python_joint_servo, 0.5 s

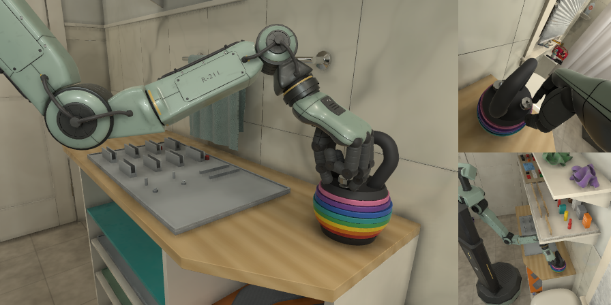R joints 72 27 88 -23 -84 49, 228 -647 135, 12 -8 -99, -53 -85 0, 16, tips 20 32 149, 20 82 150, 8 53 89, -13 48 79. Torso joints 642. Base. Camera -331 -515 345, 95 13 -29, 14 -99 1
arm.servo_j([1.254, 0.467, 1.537, -0.400, -1.472, 0.851])
arm.gripper.move(0.016)
arm.move_thumb(0.020, 0.032, 0.149)
arm.move_index(0.020, 0.082, 0.150)
arm.move_middle(0.008, 0.053, 0.089)
arm.move_ring(-0.013, 0.048, 0.079)
torso.move(0.642)
base.move(0.000, 0.000, 0.000)

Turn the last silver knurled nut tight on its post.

arm.servo_j([1.239, 0.512, 1.468, -0.409, -1.457, 0.872])
arm.move_thumb(0.021, 0.032, 0.148)
arm.move_index(0.020, 0.080, 0.150)
